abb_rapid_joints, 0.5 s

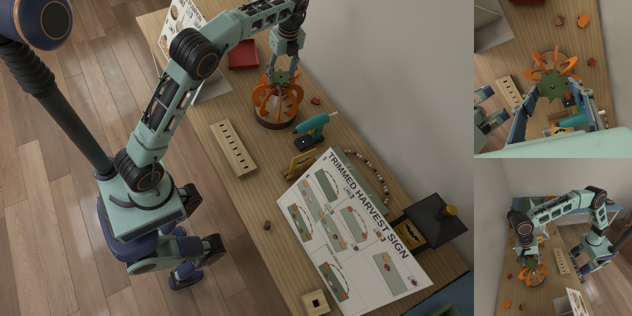R joints -13 35 5 66 -3 78 -68, 595 156 220, 1 0 -100, 100 -8 1, 71. Torso joints 285. Base. Camera 88 -495 1061, 22 43 -87, 89 -45 0
MoveAbsJ [-12.6,35.1,5.0,66.2,-3.2,78.5,-67.9], vmax, fine, tool0;
g_MoveTo 70.9;
Set_torso [285.3];
Set_base [0.0,0.0,0.0];

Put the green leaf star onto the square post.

MoveAbsJ [-12.5,35.5,5.0,68.8,-3.3,75.5,-67.9], vmax, fine, tool0;
g_MoveTo 61.2;
Set_base [-0.1,0.0,0.0];
